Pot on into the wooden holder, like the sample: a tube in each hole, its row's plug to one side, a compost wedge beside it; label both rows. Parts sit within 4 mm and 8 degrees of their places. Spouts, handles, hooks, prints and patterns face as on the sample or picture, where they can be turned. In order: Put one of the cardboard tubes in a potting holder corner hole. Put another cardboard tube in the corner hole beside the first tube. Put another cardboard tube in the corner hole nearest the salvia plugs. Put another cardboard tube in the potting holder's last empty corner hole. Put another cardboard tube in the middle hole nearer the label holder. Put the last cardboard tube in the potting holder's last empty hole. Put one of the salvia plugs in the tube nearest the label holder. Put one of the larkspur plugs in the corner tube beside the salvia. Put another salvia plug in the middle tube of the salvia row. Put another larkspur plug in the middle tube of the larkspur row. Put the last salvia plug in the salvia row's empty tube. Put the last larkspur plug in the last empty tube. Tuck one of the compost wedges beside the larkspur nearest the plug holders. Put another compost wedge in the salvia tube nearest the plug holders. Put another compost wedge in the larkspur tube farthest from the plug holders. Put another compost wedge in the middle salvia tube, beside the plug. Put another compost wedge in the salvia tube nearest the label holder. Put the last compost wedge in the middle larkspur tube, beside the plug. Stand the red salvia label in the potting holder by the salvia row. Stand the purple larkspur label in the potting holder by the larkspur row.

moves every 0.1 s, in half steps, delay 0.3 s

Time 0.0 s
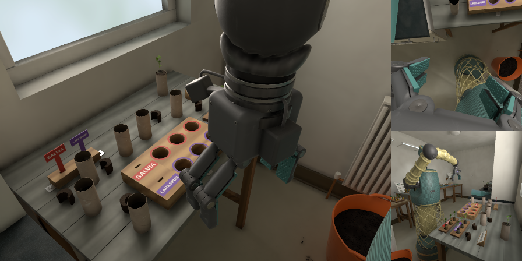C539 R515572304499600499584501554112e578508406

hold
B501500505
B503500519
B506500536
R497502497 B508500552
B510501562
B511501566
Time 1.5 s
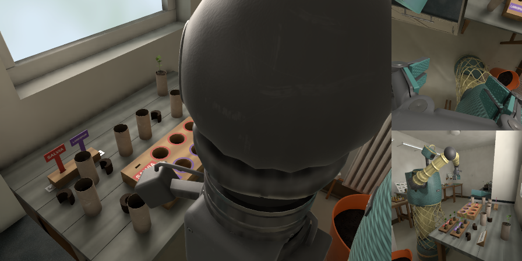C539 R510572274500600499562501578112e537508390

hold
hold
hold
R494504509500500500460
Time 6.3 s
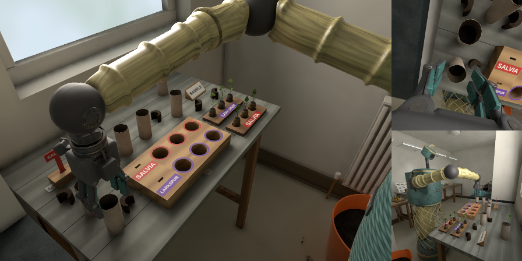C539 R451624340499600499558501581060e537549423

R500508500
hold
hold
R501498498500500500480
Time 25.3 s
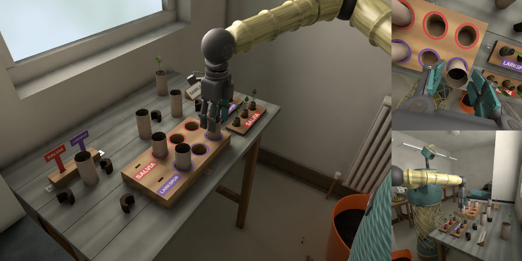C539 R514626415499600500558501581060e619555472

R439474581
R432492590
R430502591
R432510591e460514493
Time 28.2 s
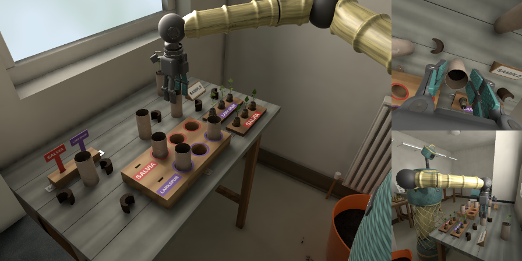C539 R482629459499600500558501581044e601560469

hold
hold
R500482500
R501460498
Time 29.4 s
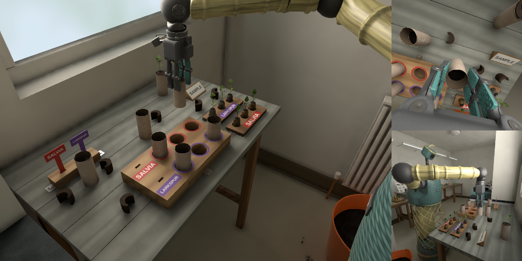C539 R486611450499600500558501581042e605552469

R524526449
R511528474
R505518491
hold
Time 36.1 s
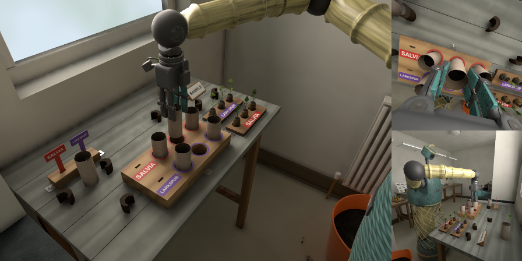C539 R485614411499600500558501582041e592549464

hold
R500506500
R500514500
R500522500
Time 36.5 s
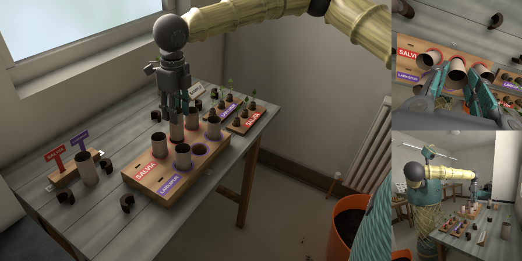C539 R485616411499600500558501581041e592550464

R500528500
R500534500
R498536499
R499528498e496518501
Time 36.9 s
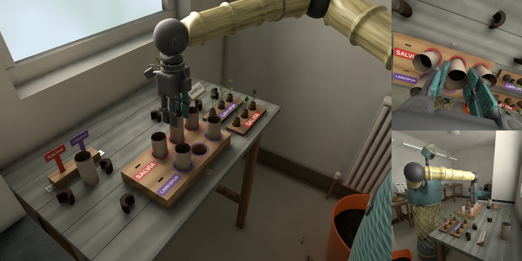C539 R485619411499600500558501581041e592551465

R501518498500500500518e499514502
Re503508503
hold
hold
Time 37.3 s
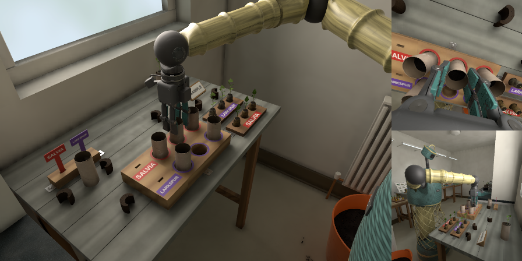C539 R485626411500600499558501581042e591554465

hold
hold
R500488500
R498474499
R488454493
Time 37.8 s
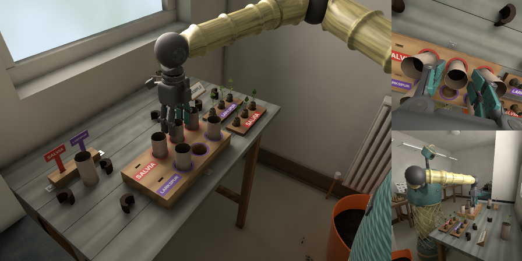C539 R485627411499600499558501581060e591555465

R473442484
R446446469
R421464454
R407482446e408494450
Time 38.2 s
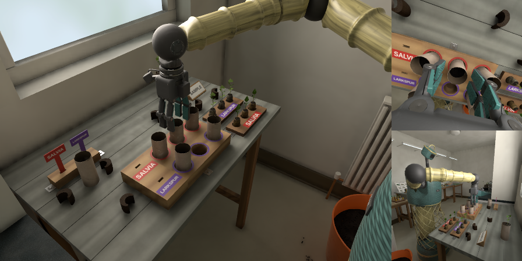C539 R484622411499600499558501581060e591553464

R405494444e405502445
R405502444e408506442
R405504444501500502500e411508439
R403508443
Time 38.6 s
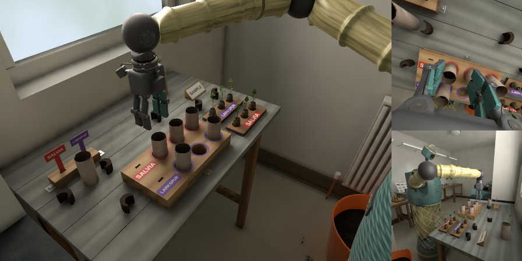C539 R469613402500600499558501582060e576548456

R405508445
R405510445
R409514446
R421520454
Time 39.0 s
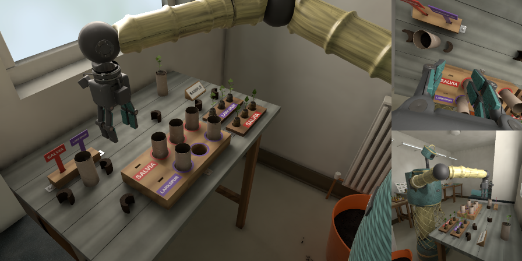C539 R446614389500600499558500581060e556550443

R439522465
R464522480
R484520491
hold
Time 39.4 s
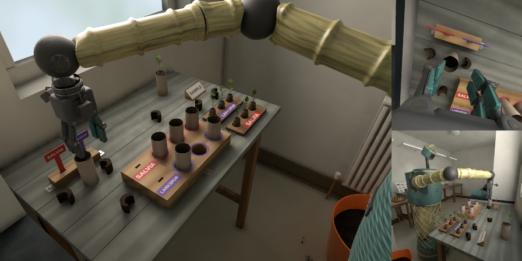C539 R428617379500600499558500581060e540553427

R500504500
hold
hold
R500512500
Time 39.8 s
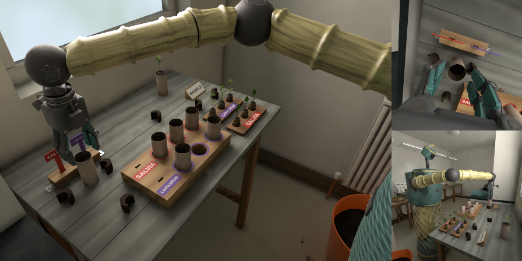C539 R425621377500600500558501581060e536556422

R500524500
R500532500
R500532500
R500524500
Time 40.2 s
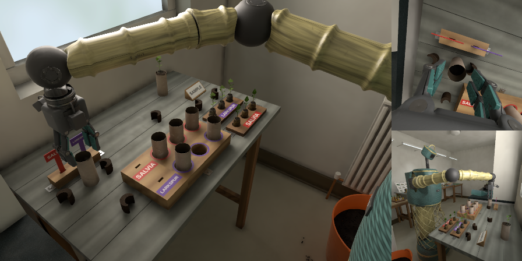C539 R425621377499600500558501581060e536556422

R500516500
hold
R501502498
R501500498500500500480
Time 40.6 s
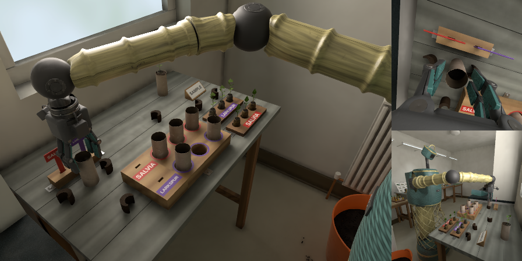C539 R425628377499600500558501581060e535559422

hold
hold
hold
hold
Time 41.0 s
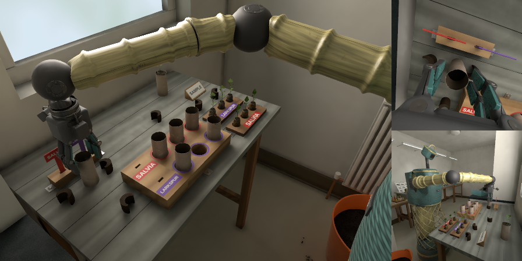C539 R425629377499600500558501581056e535560422

hold
R500486500
R502468501
R508440502
R518420503
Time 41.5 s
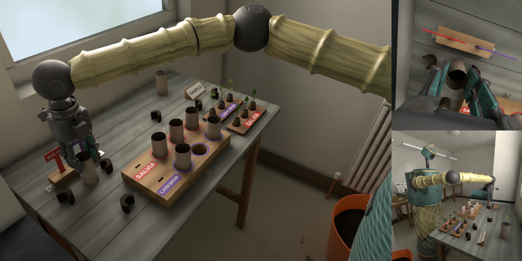C539 R425629377499600500558501581042e535560422

R535408509
R555410517
R577424523
R592442527
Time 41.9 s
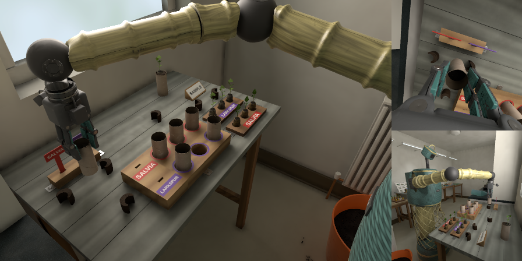C539 R427615377499600500558501581042e537554423

R604464530
R610478532
R612488532e587494569
R612492532
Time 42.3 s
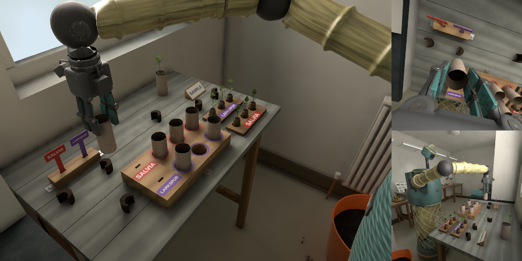C539 R444601382498600500558501581042e550543434

R612494532
R612496530
R612502530
R610512532
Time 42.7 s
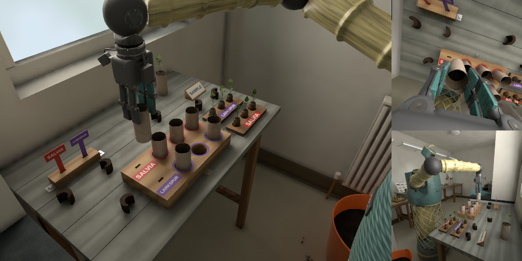C539 R468598389498600500558501582042e568541449

R602534529e586522544
R586556525e573536538
R560570516
R533570509
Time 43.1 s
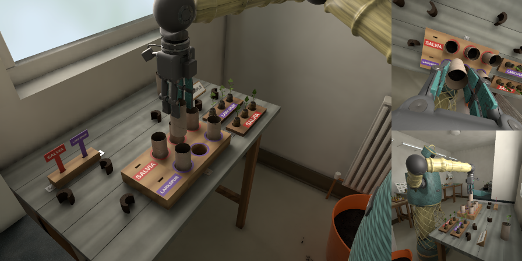C539 R488598395498600500558501582042e589540460

R514554502
R504534499
R501514498
R500504500
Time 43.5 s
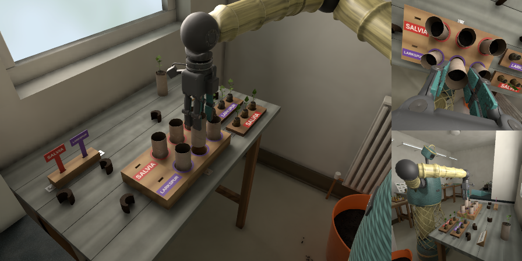C539 R502613399499600500558501582042e601547467

hold
hold
R500506500
R500514500
R500522500
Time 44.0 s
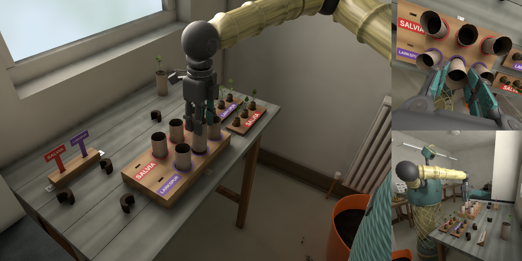C539 R503616399499600500558501581042e601549467

R498528499
R499532498
R501532498
R500526500e499520504
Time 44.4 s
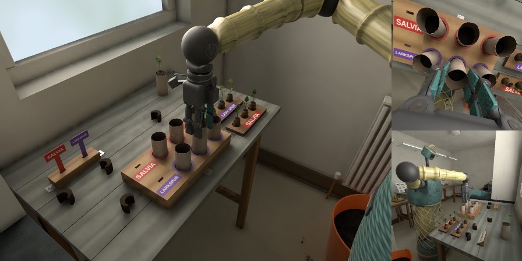C539 R503620399499600500558501581042e600550467

R500518500500500500518
R500510500
hold
hold
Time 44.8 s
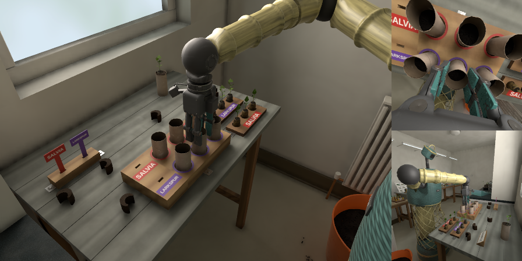C539 R502626399499600500558501581042e600554468

hold
hold
R501486498
R501472498500502500500
R505458503500512500500
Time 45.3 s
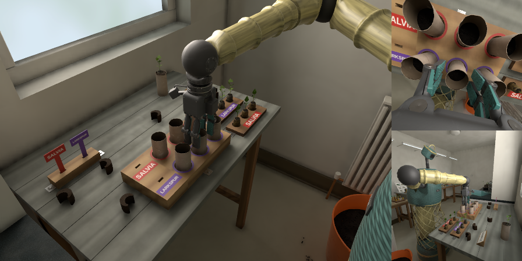C539 R502627399499600500558501581060e599555468

R510450511500522500500
R517456521500532500500
R525466530500538500500
R530478535500538500500
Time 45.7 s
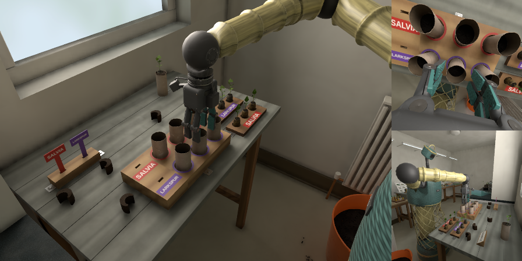C539 R503620399499600500563501578060e601552468

R531482537500538500500e549498511
R533488538498540499500
R533492540498540499500
R535496540501538498500
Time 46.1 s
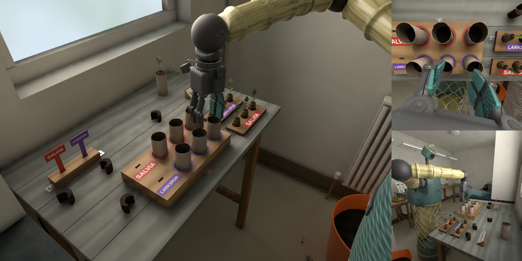C539 R509614406499600500581501558060e609548469

R535498540501538498500
R533500540500538500500
R533500540500538500480
R535502540501540498500e550512507
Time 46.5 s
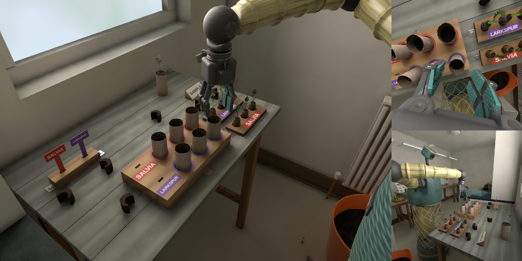C539 R516612415499600499595501532060e620548471

R535504538501540498500
R533506538500538500500
R533508540500538500500
R533512540501538498500
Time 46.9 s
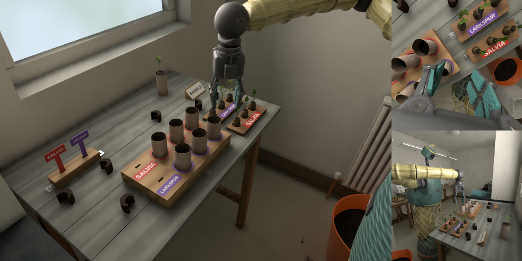C539 R522612422499600499600501507060e631549473

R531516537501538498500
R530522535502540501500
R527528530502540501500
R521538522500538500500
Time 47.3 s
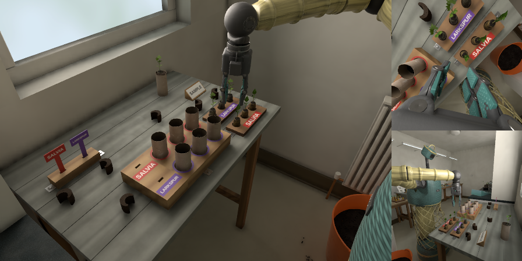C539 R531615432500600499597500475040e642551473

R513546514500536500500
R506558508500524500500e505528503
R502562501
R499550498
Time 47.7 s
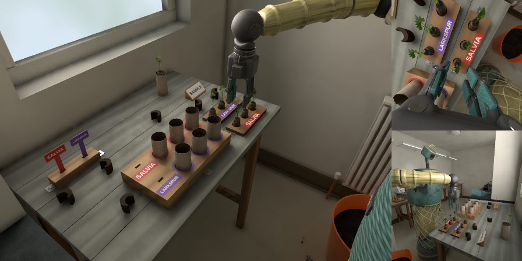C539 R536622438499600499585500448040e650553474

R499532498
R501514498
hold
hold
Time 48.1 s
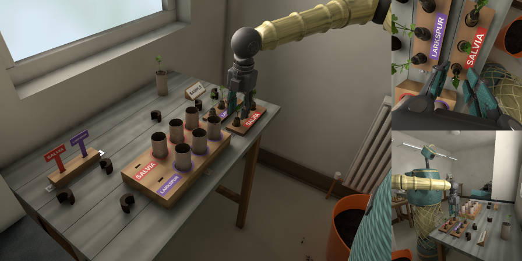C539 R536634439499600499581500442040e650558474

hold
R496512499
R496524499
R499526498
R499518498
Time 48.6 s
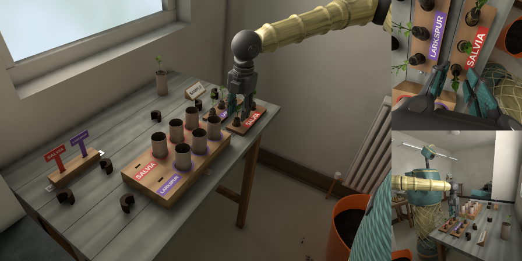C539 R536635439499600499581500442040e650559474

hold
hold
R500500500500500500480
R500500500
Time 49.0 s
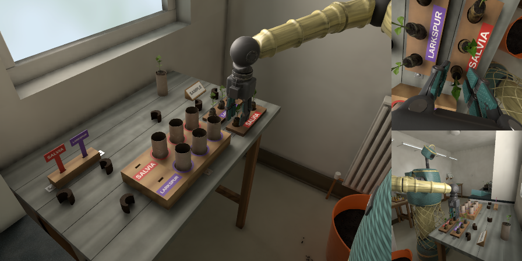C539 R536640438499600499581500442040e649561475

hold
hold
hold
hold
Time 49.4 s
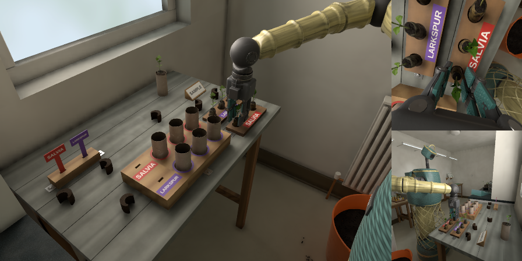C539 R536640439499600499581500442022e649561475

R500486500
R498468499500498500500
R497446497502488501500
R491432494502476501500e497480497
R485426488501468498500e486478498
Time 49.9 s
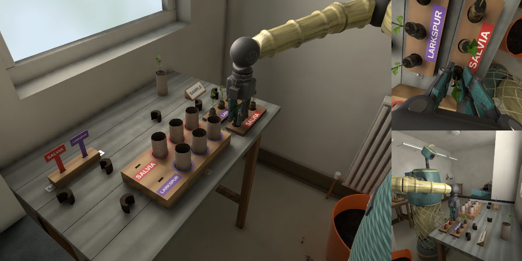C539 R536640438499600499581500442021e649560475

R476428483501464498500
R465436476500462500500
R456444470500460500500
R447456465500460500500
